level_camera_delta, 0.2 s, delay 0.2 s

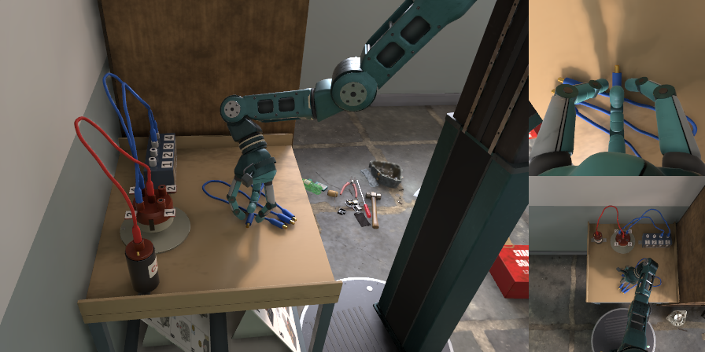R 8 690 738, -4 96 -27, -75 15 65, 23, tips 0 -23 152, 20 12 152, 12 -7 130. Base. Camera 705, 3 62 79, 100 -5 0

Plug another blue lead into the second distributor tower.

R500500500500500500477t500511500i480488489m500500500 B500500500
